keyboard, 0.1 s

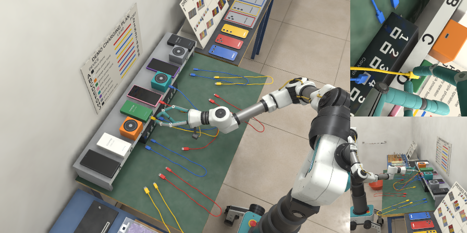R -90 1280 830, -96 26 13, -26 -96 4, 43, tips 0 53 154, 13 7 199, -13 7 199. Base. Camera 1385, -1 83 55, 100 1 0

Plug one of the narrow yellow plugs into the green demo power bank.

> a2 f3 w1
